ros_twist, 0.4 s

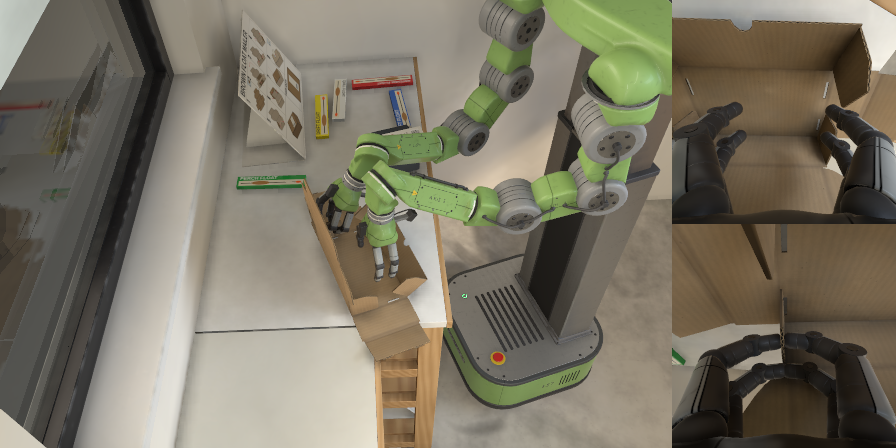R 605 -85 58, 55 2 -83, -4 100 0, 0, tips 18 -7 130, 18 6 130, -18 5 129, -18 -5 129. L 522 80 91, 10 0 -99, -4 100 0, 93, tips 18 54 147, 18 -54 147, -18 -54 147, -18 54 147. Base. Camera 787 946 1302, -13 -63 -76, -95 29 -8

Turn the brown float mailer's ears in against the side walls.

right_twist: {linear: {x: 0.000, y: 0.000, z: 0.000}, angular: {x: 0.00, y: 0.00, z: 0.00}}
right_gripper: {position: 0.000}
right_thumb: {thumb_x: 0.000, thumb_y: 0.000, thumb_z: 0.000}
right_index: {index_x: 0.000, index_y: 0.000, index_z: 0.000}
right_middle: {middle_x: 0.000, middle_y: 0.000, middle_z: 0.000}
right_ring: {ring_x: 0.000, ring_y: 0.000, ring_z: 0.000}
left_twist: {linear: {x: -0.053, y: 0.121, z: 0.046}, angular: {x: 0.01, y: -0.44, z: 0.00}}
left_gripper: {position: 0.066}
left_thumb: {thumb_x: 0.000, thumb_y: -0.022, thumb_z: -0.001}
left_index: {index_x: 0.000, index_y: 0.039, index_z: -0.030}
left_middle: {middle_x: 0.000, middle_y: 0.039, middle_z: -0.032}
left_ring: {ring_x: 0.000, ring_y: -0.040, ring_z: -0.033}
cmd_vel: {linear: {x: 0.000, y: 0.000}, angular: {z: 0.000}}
